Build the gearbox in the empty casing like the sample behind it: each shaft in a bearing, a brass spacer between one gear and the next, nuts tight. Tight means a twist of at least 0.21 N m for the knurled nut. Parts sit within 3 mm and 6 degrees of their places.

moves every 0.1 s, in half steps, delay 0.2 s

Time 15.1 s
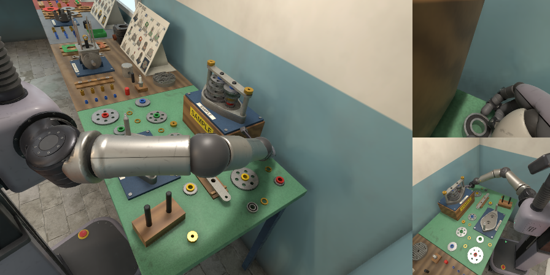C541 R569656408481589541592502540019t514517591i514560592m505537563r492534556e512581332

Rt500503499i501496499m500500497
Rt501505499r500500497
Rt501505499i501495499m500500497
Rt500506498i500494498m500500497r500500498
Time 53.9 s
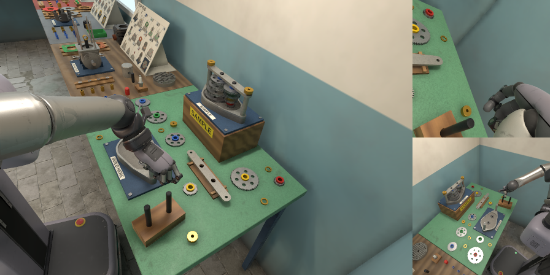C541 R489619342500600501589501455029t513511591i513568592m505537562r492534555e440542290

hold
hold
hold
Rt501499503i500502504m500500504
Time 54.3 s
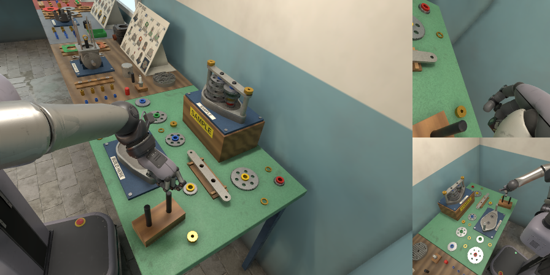C541 R490620340500600500589500455029t513511591i513568592m505537562r492534555e440543289

Rt502494510i502509511m499504519
Rt500486513i503516512m499524537
Rt497481509i505518507m500544537
Rt499485504i505509503m501545524
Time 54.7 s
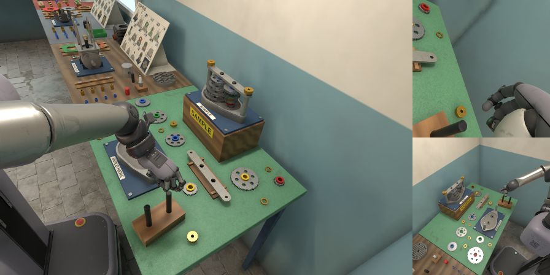C541 R490620340500600500589500455041t514505600i514577602m504540581r492534555e440543289

Rt500492500i504502501m501533508
Rt501497499i503501500m501517500
Rt500499500m500508500
hold
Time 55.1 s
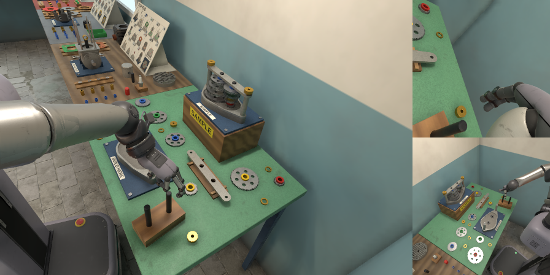C541 R490620340500600500589500455080t513491604i519587605m505586606r492534555e440543289

Rm500501500
Ri500501500
hold
hold
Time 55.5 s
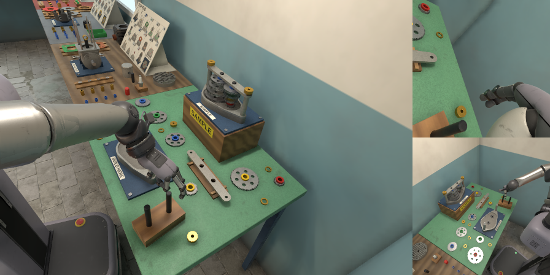C541 R490620340500600500589500455080t513490603i520589604m505590605r492534555e440543289

Rt500501500i500498501m500499500
Rt500509501i500487501m500491500
Rt500514501i500485501m500488500
Rt500515501i500488500m500488500
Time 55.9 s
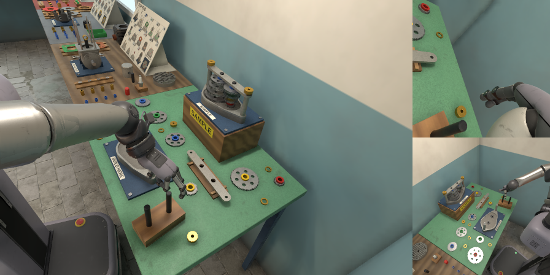C541 R490620340500600500589500455080t513492604i520586605m505588605r492534555e440543289

Rt500513500i500490500m500488500
Rt500513500i500488500m500488500
Rt500513500i500488500m500488500
Rt500511500i500489500m500488500
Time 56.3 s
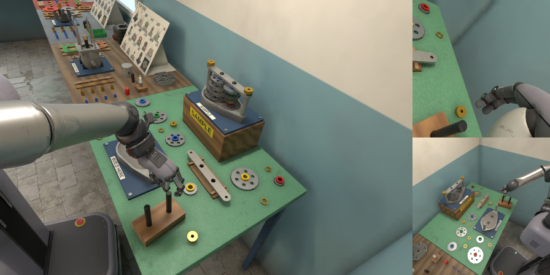C541 R490620340500600500589500455049t513509605i520569606m505572605r492534555e440543289

Rt500503500i500495500m500495500
Rt500503500i500497500m500495500
Ri500498500m500499500
Rt501510498i499494499m500495499r500500498
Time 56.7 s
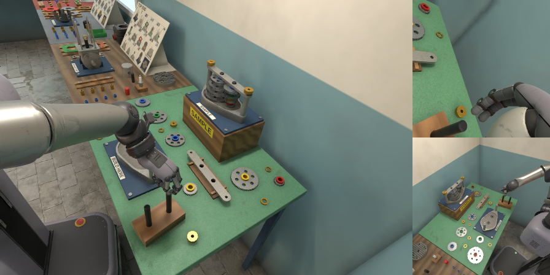C541 R490620340500600500589500455031t513517605i520560606m505562605r492534555e440543289

Rt500503499i500498499m500498499r500499500
Rt501510498i499495499m500494499r500500498
Rt499497501i500503501m500500501r500500501
Ri500503501m500501501
